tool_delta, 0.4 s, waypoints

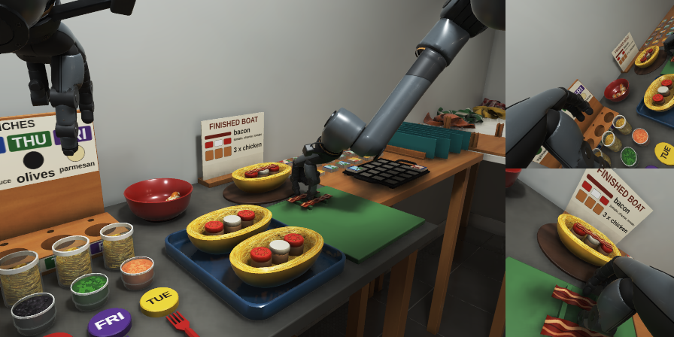R 136 362 905, -1 100 3, -45 -3 89, 13, tips 16 26 123, 25 66 125, 6 44 75, -13 40 66. L -215 93 446, -6 98 16, 29 17 -94, 75, tips 17 -1 124, 28 -93 125, 6 -92 125, -13 -40 66. Base. Camera 392, 0 31 95, 100 -1 0

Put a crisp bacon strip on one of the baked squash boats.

R500500500500501501493t500504500i499493499m500500500r500500500 L499500500500501500499t500500500i500500500m500500500r500500500 B500500500
